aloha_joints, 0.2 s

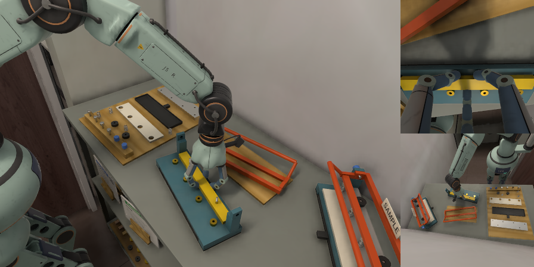R joints 42 51 76 3 52 90, 429 -402 43, -5 2 -100, -69 -72 2, 33, tips 0 -24 145, 20 10 145, -23 13 146. Torso joints 304. Base. Camera 86 -763 614, 51 58 -63, 76 -65 3
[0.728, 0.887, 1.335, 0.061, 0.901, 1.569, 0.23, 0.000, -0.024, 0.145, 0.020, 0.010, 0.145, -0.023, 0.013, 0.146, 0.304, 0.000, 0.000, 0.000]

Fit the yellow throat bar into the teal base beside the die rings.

[0.728, 0.891, 1.334, 0.061, 0.898, 1.570, 0.13, 0.000, -0.018, 0.144, 0.012, 0.008, 0.142, -0.013, 0.006, 0.142, 0.304, 0.000, 0.000, 0.000]
